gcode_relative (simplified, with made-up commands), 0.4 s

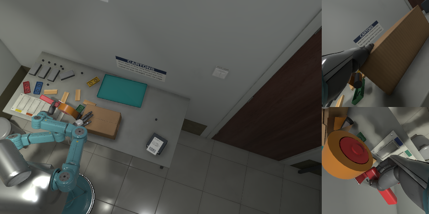R 600 38 182, 99 -14 -4, -1 23 -97, 16, tips 15 34 123, 20 66 126, 5 64 126. L 517 -170 46, 38 -27 -89, -74 48 -46, 29, tips 55 -104 74, 28 -143 97, 5 -153 102. Base. Camera -28 -658 1758, 41 -3 -91, 11 -99 8

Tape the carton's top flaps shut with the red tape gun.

T1 G91 G1 X-4.2 Y-22.9 Z86.6 A14.4 B-2.4 C-0.1 S1.0
T1 M100 (index) 0.0 -0.5 -1.0
T1 M100 (middle) -0.2 -1.6 -0.2
T2 G91 G1 X0.0 Y0.0 Z0.0 A0.0 B0.0 C0.0 S26.8
T2 M100 (thumb) 0.4 -1.0 -0.1
T2 M100 (index) 0.0 -1.0 -0.8
T2 M100 (middle) -0.5 0.2 0.9
